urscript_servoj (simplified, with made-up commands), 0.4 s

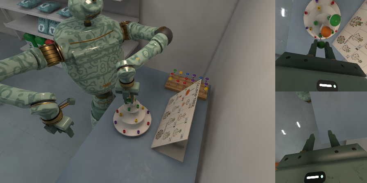R joints 129 61 -122 109 137 -101 130, 428 -328 282, -1 2 -100, 84 54 0, 45. L joints 110 11 -100 95 133 -99 67, 430 -1 267, 4 1 -100, 70 71 4, 25. Torso joints 398. Base. Camera 856 -257 892, -54 39 -74, 58 81 1
right: servoj([2.2529, 1.0699, -2.1333, 1.9014, 2.3872, -1.7585, 2.2753])
right: rq_move(150)
left: servoj([1.9234, 0.1962, -1.7490, 1.6540, 2.3230, -1.7290, 1.1693])
left: rq_move(197)
set_torso([0.398])
set_base([0.000, 0.000, 0.0000])

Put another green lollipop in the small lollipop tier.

left: servoj([1.9110, 0.1962, -1.7532, 1.6561, 2.3061, -1.7187, 1.1687])
left: rq_move(203)
set_base([0.000, 0.000, -0.0002])
